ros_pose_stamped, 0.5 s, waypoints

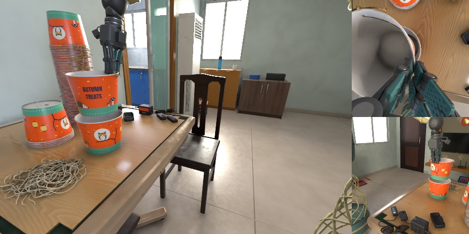R 861 -674 1051, 15 12 -98, -78 -59 -19, 7. Camera 876 2 1101, -36 -87 -35, -93 37 1
pose: {position: {x: 0.8607, y: -0.6741, z: 1.0515}, orientation: {x: -0.891, y: 0.443, z: -0.042, w: 0.088}}
gripper: {position: 0.0066}

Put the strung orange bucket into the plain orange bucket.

pose: {position: {x: 0.8608, y: -0.6733, z: 0.9754}, orientation: {x: -0.891, y: 0.442, z: -0.045, w: 0.094}}
gripper: {position: 0.0063}
